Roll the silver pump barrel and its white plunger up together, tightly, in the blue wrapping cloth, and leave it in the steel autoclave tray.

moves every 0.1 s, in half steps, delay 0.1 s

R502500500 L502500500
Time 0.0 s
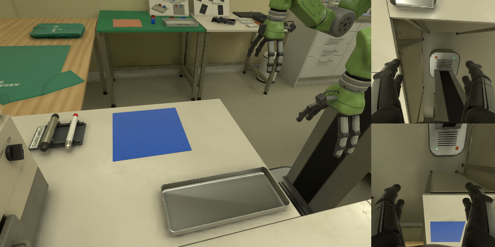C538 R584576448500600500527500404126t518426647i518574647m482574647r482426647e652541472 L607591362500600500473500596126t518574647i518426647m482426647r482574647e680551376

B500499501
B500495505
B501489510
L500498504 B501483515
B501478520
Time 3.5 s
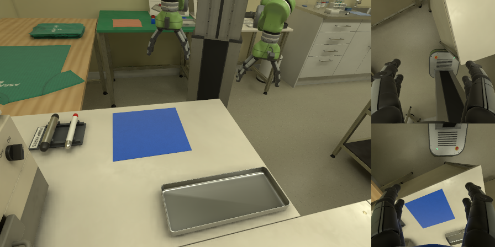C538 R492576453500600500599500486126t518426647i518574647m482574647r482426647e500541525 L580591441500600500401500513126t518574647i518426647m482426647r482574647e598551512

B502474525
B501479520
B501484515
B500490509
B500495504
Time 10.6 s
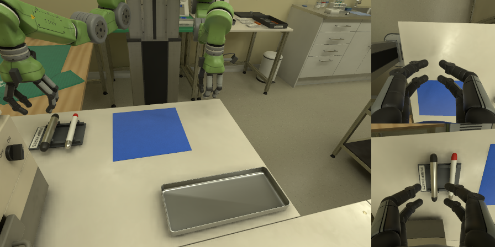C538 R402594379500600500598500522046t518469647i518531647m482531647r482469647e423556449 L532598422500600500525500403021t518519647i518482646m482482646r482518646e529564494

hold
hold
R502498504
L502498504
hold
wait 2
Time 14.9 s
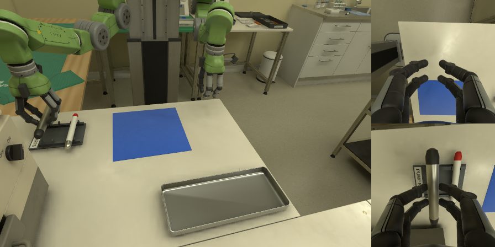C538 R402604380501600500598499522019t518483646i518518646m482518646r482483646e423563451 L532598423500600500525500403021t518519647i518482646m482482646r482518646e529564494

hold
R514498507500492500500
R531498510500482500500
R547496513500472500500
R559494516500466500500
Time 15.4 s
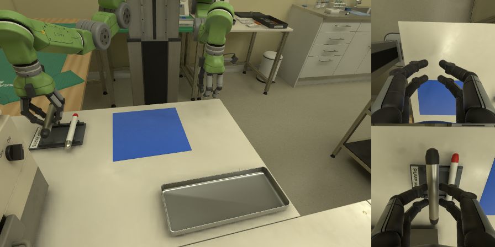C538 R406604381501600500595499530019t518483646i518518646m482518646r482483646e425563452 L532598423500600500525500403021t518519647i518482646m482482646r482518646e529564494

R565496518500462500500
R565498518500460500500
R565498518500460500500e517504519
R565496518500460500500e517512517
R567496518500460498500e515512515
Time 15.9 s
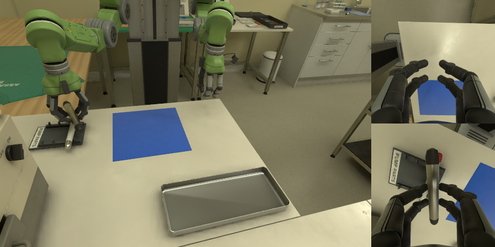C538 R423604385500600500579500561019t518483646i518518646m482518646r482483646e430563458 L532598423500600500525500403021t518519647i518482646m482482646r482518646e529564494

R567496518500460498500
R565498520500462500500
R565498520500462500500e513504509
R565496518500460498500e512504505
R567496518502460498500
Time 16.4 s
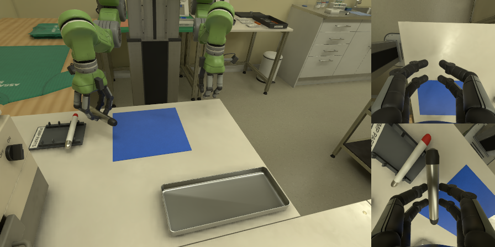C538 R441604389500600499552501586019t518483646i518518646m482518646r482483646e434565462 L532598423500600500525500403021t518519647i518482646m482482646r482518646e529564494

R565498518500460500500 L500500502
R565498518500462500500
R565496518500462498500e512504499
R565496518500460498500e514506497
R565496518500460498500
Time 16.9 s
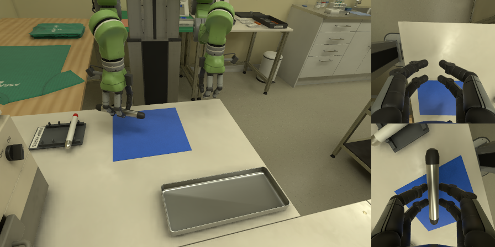C538 R458603393500600500518500598019t518483646i518518646m482518646r482483646e437565464 L532599423500600500525500403021t518519647i518482646m482482646r482518646e529564494

R565496518500460500500
R565498518500460500500
R563506518500462498500
R551528515500470498500
R535554510500480498500
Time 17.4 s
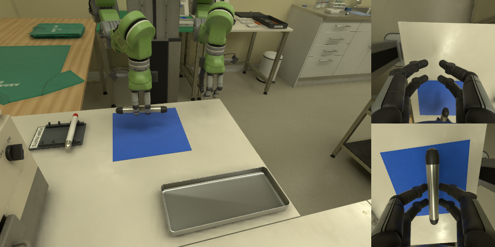C538 R476604397500600500482500598019t518483646i518518646m482518646r482483646e441565463 L532599423500600500525500403021t518519647i518482646m482482646r482518646e529564494

R516564505500490498500e500534506
R504562502
R498548502
R498532502
R498516502
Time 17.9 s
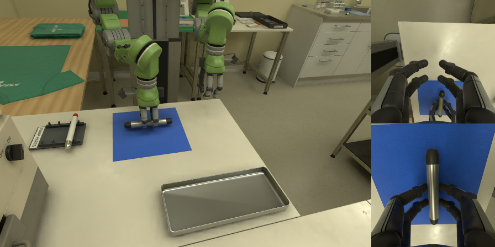C538 R479619398500600500475500597019t518483646i518518646m482518646r482483646e442572463 L532599423500600500525500403021t518519647i518482646m482482646r482518646e529564494

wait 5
R498498502
hold
R498498502
hold
hold
Rt500504498i500494498m500494498r500505498
Rt500501500i500499500m500499500r500501500
Rt500499500i500501500m500501500r500499500
Rt500499500i500502500m500502500r500499500
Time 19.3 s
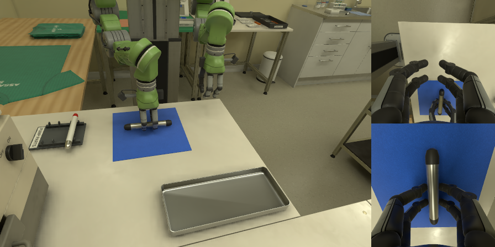C538 R479621398501600500475500597020t518483646i518518647m482518646r482483646e441574464 L532599423500600500525500403021t518519647i518482646m482482646r482518646e529564494

Rt500498500i500502500m500502500r500498500
Rt500497500i500503500m500503500r500497500
R498500500t500492500i500507500m500507500r500492500
Rm500506500
hold
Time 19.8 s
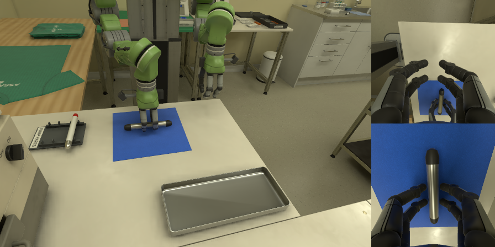C538 R479620398501600500475500597028t518478647i518522647m482522647r482479647e441574464 L532599423500600500525500403021t518519647i518482646m482482646r482518646e529564494

hold
hold
hold
R500486502
R500466502
R496442502500502500500
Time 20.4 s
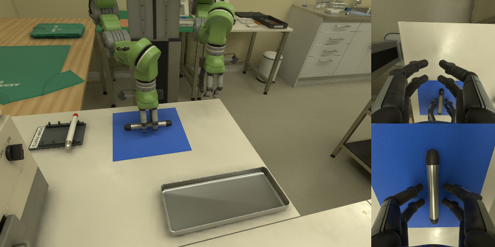C538 R479620398501600500475500597038t518473647i518527647m482527647r482473647e442573464 L532599423500600500525500403021t518519647i518482646m482482646r482518646e529564494

R490418501500506500500
R478420497500516500500
R464444494500528502500
R453470491502534502500
R449486489502536500500
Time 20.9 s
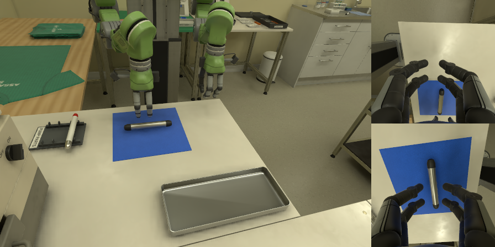C538 R474603397501600499487501599038t518473647i518527647m482527647r482473647e441565463 L532599423499600500525500403021t518519647i518482646m482482646r482518646e529564494

R449492489500538500500
R451492489500538502500
R451490491500536500500
R451492491500536500500
R451492491500538502500
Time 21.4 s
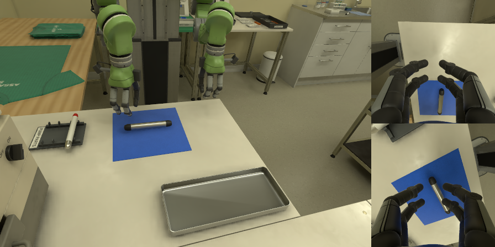C538 R461600394501600500521500598038t518473647i518527647m482527647r482473647e438563463 L532599423499600500525500403021t518519647i518482646m482482646r482518646e529564494

R451492491500538502500
R449492489500536500500
R451492489500536500500
R451492491500536502500
R451492491500538502500
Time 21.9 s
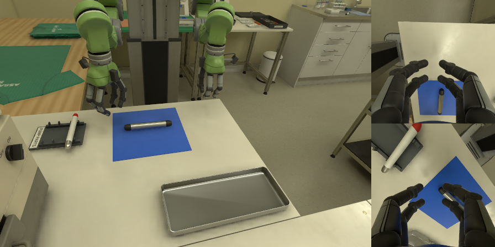C538 R449598391501600500549500587038t518473647i518527647m482527647r482473647e435563462 L532599423499600500525500403021t518519647i518482646m482482646r482518646e529564494

R449492491500538500500
R451492491500536500500
R451492491500536500500
R451492489500536502500
R451492489500538502500
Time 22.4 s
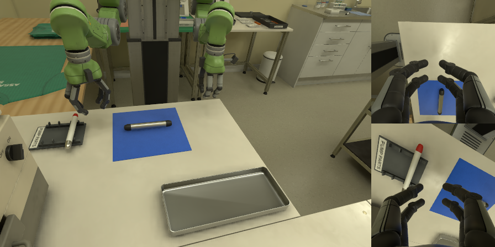C538 R436597389501600500576499565038t518473647i518527647m482527647r482473647e433562460 L532599423500600500525500403021t518519647i518482646m482482646r482518646e529564494

R451490491500538500500
R451490491500536500500
R453492491500534502500
R459494493498530502500
R470494496498524500500
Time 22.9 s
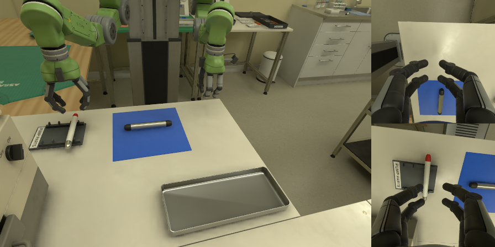C538 R422594385501600500594499533038t518473647i518527647m482527647r482473647e430560456 L532599423500600500525500403021t518519647i518482646m482482646r482518646e529564494

R482494497500516500500
hold
R498498502
hold
hold
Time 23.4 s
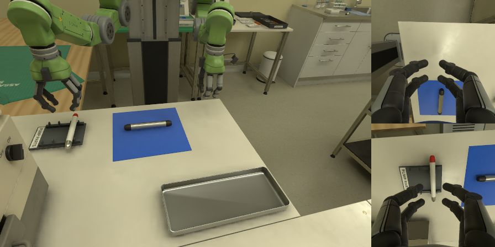C538 R418594384501600500598499521038t518473647i518527647m482527647r482473647e428559455 L532599423500600500525500403021t518519647i518482646m482482646r482518646e529564494

hold
hold
R502498502
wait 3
R502518502
R502542502
R500564502e501546508
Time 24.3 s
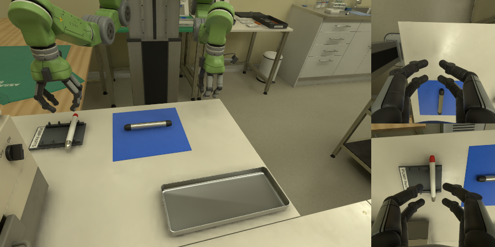C538 R418595384501600500598499522038t518473647i518527647m482527647r482473647e428560455 L532599423500600500525500403021t518519647i518482646m482482646r482518646e529564494

R500576502e503542512
R500572502e503536514
R502558502498500500500e503532510
R502544502
R500532502
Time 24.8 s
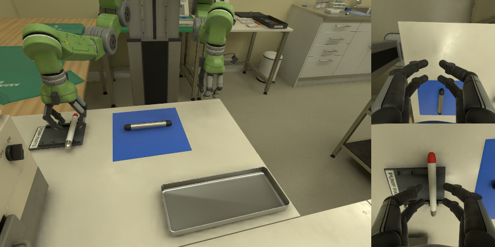C538 R418613384501600501598499522038t518473647i518527647m482527647r482473647e429570457 L532599423500600500525500403021t518519647i518482646m482482646r482518646e529564494

R500518502
hold
R500498502
hold
hold
hold
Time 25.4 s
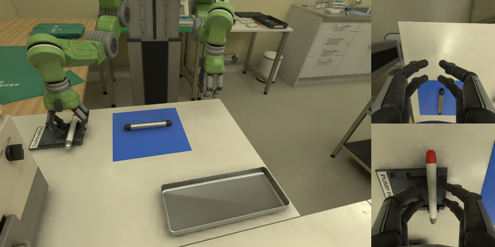C538 R418617384500600500598500522038t518473647i518527647m482527647r482473647e429573458 L532599423500600500525500403021t518519647i518482646m482482646r482518646e529564494

Rt500505500i500495500m500495500r500505500
hold
Rt500505500i500495500m500495500r500505500
Rt500505500i500495500m500494500r500505500
Rt500505500i500495500m500495500r500505500
Rt500505500i500495500m500495500r500505500
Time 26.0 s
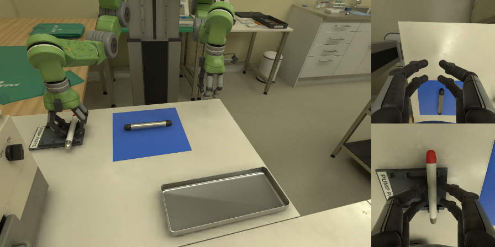C538 R418617384500600500598500522025t518480647i518521647m482520647r482479647e429573458 L532599423500600500525500403021t518519647i518482646m482482646r482518646e529564494

Rt500505500i500494500m500494500r500505500
Rt500505500i500495500m500494500r500505500
Rt500505500i500494500m500494500r500505500
Rt500501499i500498499m500498499r500502499
Rt500505498i500493497m500493497r500506497
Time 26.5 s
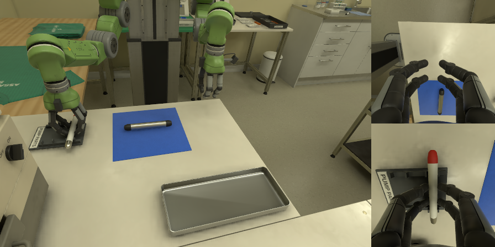C538 R418617384500600500598500522015t518485647i518516647m482515648r482485647e429573458 L532599423500600500525500403021t518519647i518482646m482482646r482518646e529564494

Rt500508496i500488495m500488495r500511495
R500492502t500509496i500488495m500487494r500512495
R500478502m500488495
R500464502t500508497
R500452502
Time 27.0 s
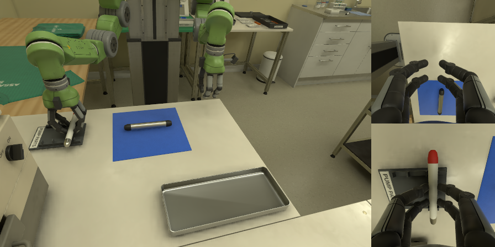C538 R418615384500600500598500522013t518486646i518515646m482514646r482485646e429572458 L532599423500600500525500403021t518519647i518482646m482482646r482518646e529564494

R500450502
R500458502
R500472502
hold
hold
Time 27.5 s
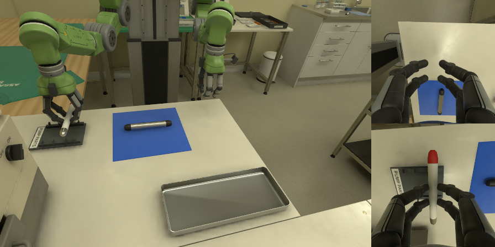C538 R418605384500600500598500522013t518486646i518515646m482514646r482485646e429566457 L532599423500600500525500403021t518519647i518482646m482482646r482518646e529564494

hold
R510498505500492500500
R523496511500482500500
R535496518500472500500
R544498523500466500500
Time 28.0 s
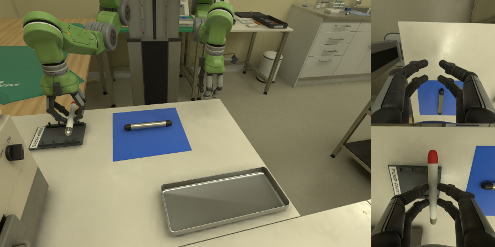C538 R421605385500600500595500530013t518486646i518515646m482514646r482485646e429566458 L532599423500600500525500403021t518519647i518482646m482482646r482518646e529564494

R548498525500462500500
R550498525500460500500
R550498525500460500500
R550498525500460500500e509504519
R550498523500462498500e507506516
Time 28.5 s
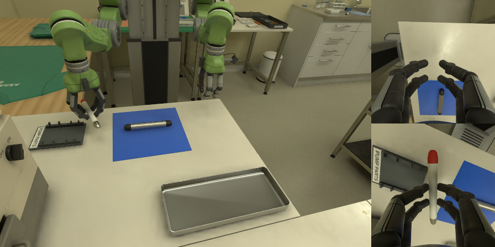C538 R434605391500600500579500561013t518486646i518515646m482514646r482485646e432565464 L532599423500600500525500403021t518519647i518482646m482482646r482518646e529564494

R550498523500462498500e507506514
R550498525502460500500e507502514
R550498525502460500500
R550496525500462500500
R550498525500462498500e505506512
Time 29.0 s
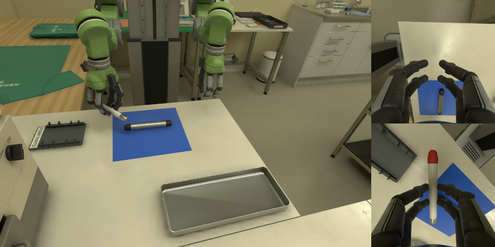C538 R447604397500600500552500585013t518486646i518515646m482514646r482485646e434566469 L532599423500600500525500403021t518519647i518482646m482482646r482518646e529564494

R550496523500460498500
R550498523500460500500
R550498525500460500500
R550498525500462498500e504504504
R548496525500462498500e506502502
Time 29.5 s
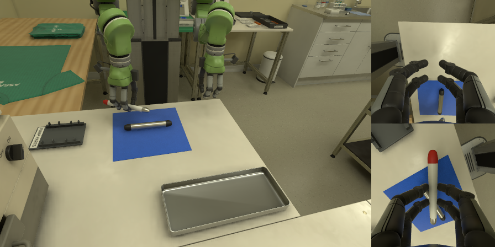C538 R461604403500600499518501598013t518486646i518515646m482514646r482485646e435566471 L532599423500600500525500403021t518519647i518482646m482482646r482518646e529564494

R548498525500460500500e506498502
R550498525500460500500e506496500
R548504523500462498500
R539528518500470498500
R527552514502478500500
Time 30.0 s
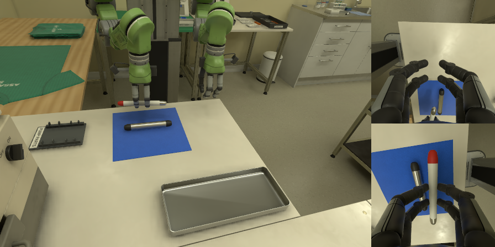C538 R472604408500600499486500599013t518486646i518515646m482514646r482485646e437566472 L532599423500600500525500403021t518519647i518482646m482482646r482518646e529564494

R513564509
R504560504500496498500
R500546502
R498532502
R498516502
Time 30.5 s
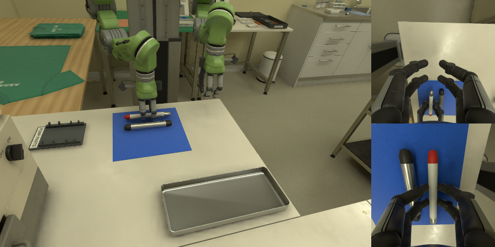C538 R476620410500600501475499597013t518486646i518515646m482514646r482485646e437575473 L532599423500600500525500403021t518519647i518482646m482482646r482518646e529564494

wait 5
R498500502
hold
hold
hold
Rt500504498i500494498m500494498r500506498 Lt500501500i500498500m500498500r500502500
Rt500501500i500499500m500499500r500501500
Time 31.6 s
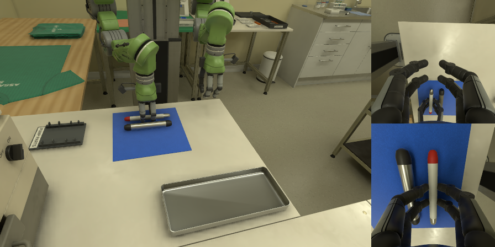C538 R476621410500600500476500597013t518486646i518515646m482514646r482485646e436577473 L532599423500600500525500403021t518519647i518482646m482482646r482518646e529564494

Rt500499500i500501500m500501500r500499500
Rt500498500i500502500m500501500r500498500
Rt500498500i500502500m500502500r500498500
Rt500497500i500503500m500503500r500497500
hold
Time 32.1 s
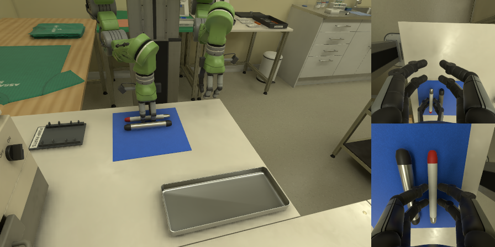C538 R476621410500600500476500597018t518483647i518517647m482516647r482483646e436577473 L532599423500600500525500403023t518520647i518480646m482480646r482520646e529564494

Rr500499500
hold
Rm500501500
R498492502 L488500503
R498478504 L470506504
R493464508 L446512505
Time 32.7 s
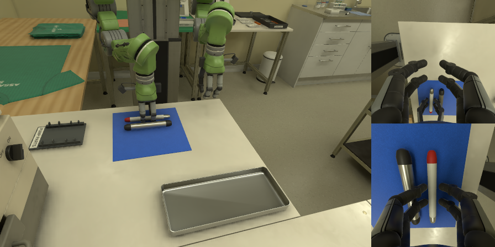C538 R476621410500600500476500597022t518481647i518519647m482519647r482481646e436576473 L531599423500600500525500403024t518520647i518480646m482480646r482520646e529564494

R485454511r500499500 L422520505
R467460512t500499500 L406524506
R445472513 L400526506500500500500
R433484514 L400524506e485512491
R431488514 L404524506e485504487
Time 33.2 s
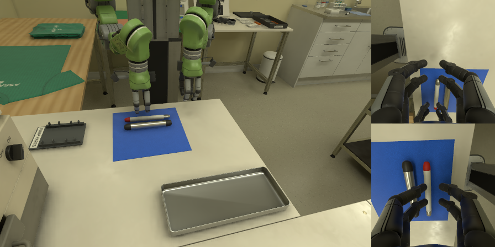C538 R469611412501600500476500597023t518481647i518519647m482519647r482481647e434571477 L511604424501600500525500403024t518520647i518480646m482480646r482520646e526569494

R439490514 L416522505e485504489
R453494511e491498523 L436518504e487506491
R472496508 L460508503e492504495
R488498505500498502500 L482502501e496502498
hold
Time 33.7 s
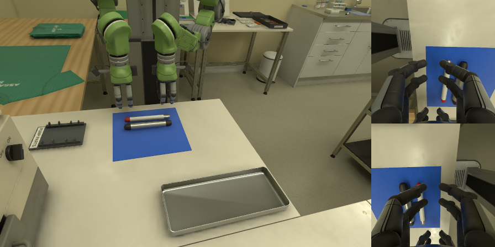C538 R455609415501600500476500597023t518480647i518519647m482519647r482480647e431569485 L492609425501600500525500403024t518520647i518480646m482480646r482520646e522570491

L502500502
hold
hold
R502522500 L500522502
R502544500 L502544502e504514508
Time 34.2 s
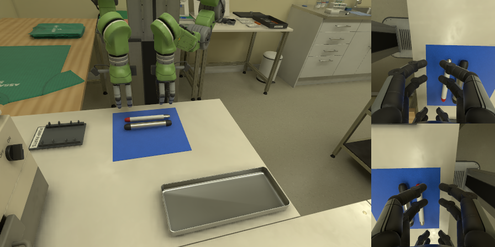C538 R455609415500600500475500597023t518480647i518519647m482519647r482480647e431569485 L492609425500600500525500403024t518520647i518480646m482480646r482520646e522570491

R502552500 L502552500
R502546502 L502546500
R500536502 L500536502
R500526502 L500524502
R500512502 L500512502
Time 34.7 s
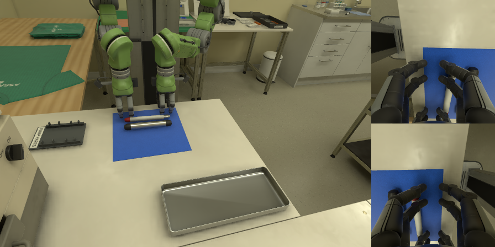C538 R455620415500600501475500597023t518480647i518519647m482519647r482480647e430576486 L492620424500600501525500403024t518520647i518480646m482480646r482520646e523575492

hold
Rm500501500
hold
Rt500503500i500498500m500498500r500502500 Lt500497500i500502500m500502500r500498500
Rt500505500i500496500m500496500r500504500 Lt500495500i500504500m500504500r500496500
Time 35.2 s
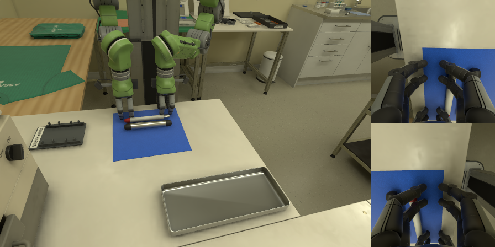C538 R455622415500600500475500597022t518480647i518518646m482519646r482481646e430577486 L492622424500600500525500403023t518520646i518481646m482481646r482519646e523576493

hold
Rt500505500i500496500m500496500r500504500 Lt500495500i500504500m500504500r500496500
Rt500505500i500496500m500496500r500504500 L500506504t500496500i500504500m500504500r500496500
Rm500496500r500504500 Lt500496500r500496500
Rt500504500i500496500m500496500r500504500 Lt500496501i500503501m500504501r500496501
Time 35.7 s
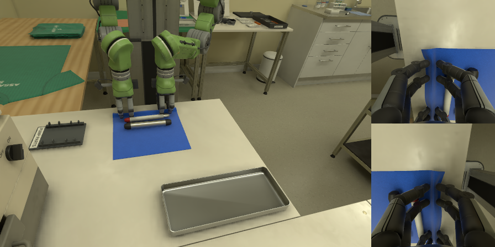C538 R455622415500600500475501597009t518488646i518513646m482513646r482486646e430577486 L492622424500600500525500403010t518512646i518486646m482486646r482514646e523576493

Rt500504500m500496500r500504500 Lt500496501i500503501m500503501r500496501
Rt500504500i500496500m500496500r500504500 Lt500496501i500504501m500504501r500496501
Rt500504500m500496500r500504500 Lt500495500i500505500m500505500r500495500
Rt500504500i500496500m500496500r500504500 Lt500495500i500505500m500505500r500495500
Rt500505500i500496500m500496500r500504500 Lt500494500i500506500m500505500r500494500
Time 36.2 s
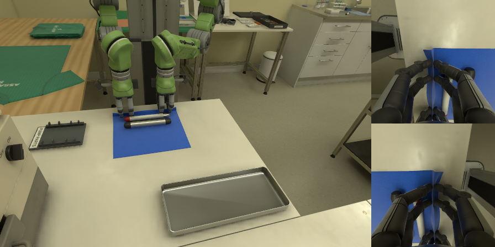C538 R455622415501600499475501597001t518493647i518509646m482508646r482491646e430577486 L492622424500600499525499403001t518507647i518490647m482491647r482509647e523576493

Rt500501500i500495500m500495500r500505500 Lt500499499i500501499m500506499
Ri500499500m500494500r500506500 Li500501499m500507499r500493499
Rt500500499m500493499r500507499 Lt500495498i500505498m500505498r500495498
Rt500506498i500494498m500494497r500506497 Lt500491497i500511496m500510495r500489495
Rt500509496i500489495m500489494r500512494 Lt500488496i500516494m500515493r500484493
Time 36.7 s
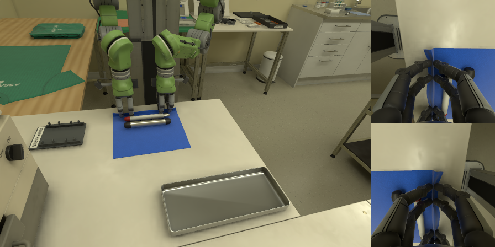C538 R455621415501600499475501597001t518492647i518509647m482507648r482491648e430577486 L492621424500600499525499403000t518506647i518490647m482492648r482508648e523576493

Rt500511496i500486494m500486493r500515493 Lt500488495m500515493r500484493
Rt500511495
hold
R498504502 L502506502
R500492498 L504494498
R501478492 L504480494
R505468482 L507468482
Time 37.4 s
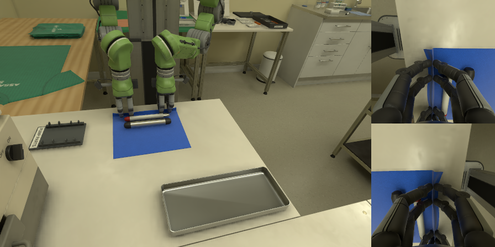C538 R455621415500600500475500597000t518493647i518509647m482507647r482491647e430576485 L492621424500600500525500403000t518506648i518490648m482492648r482508648e523576492

R508466473 L508468473
R512474461 L512474461
R513482451 L513482453
R515490447 L515490447
R515494445 L515496445
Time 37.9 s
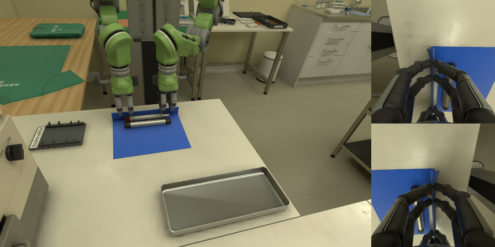C538 R458614406500600500475500597000t518493647i518509647m482507647r482491647e434573476 L494614416500600500525500403000t518506648i518490648m482492648r482508648e521571485

R515498447 L515498445
R515498449 L515498447
R513500453 L513500455
R511502457 L513502459
R510502463 L512502463
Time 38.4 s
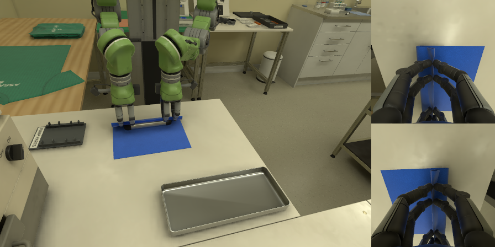C538 R461614392500600501475499597000t518493647i518509647m482507647r482491648e438571462 L498614401500600501525501403000t518506648i518490648m482492648r482508648e519569473

R508502469 L510504469
R505502482 L507502482
L502500496
hold
hold
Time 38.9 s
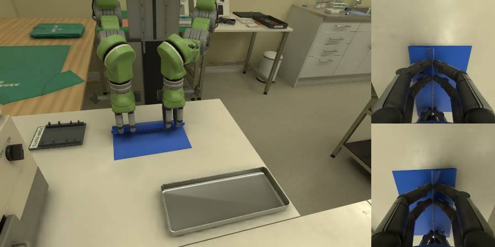C538 R463615384500600501475500597000t518493647i518509647m482507647r482491648e440571456 L500615394500600501525501403000t518506648i518490648m482492648r482508648e519568467

hold
hold
hold
hold
hold
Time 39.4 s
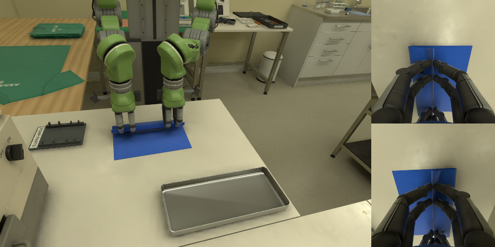C538 R463615385500600500475500597000t518493647i518509647m482507647r482491648e440571456 L500615394500600500525500403000t518506648i518490648m482492648r482508648e519568467

hold
hold
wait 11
R502498498t500509496i500488495m500488494r500513494 L502498498t500490495i500514494m500513494r500487494
R504500494t500502498i500495497m500496497r500505497 L502500494t500498497i500507496m500506496r500495496
R503500492t500495499i500503499m500504499r500497499 L503500492t500506498i500498498m500497498r500504498
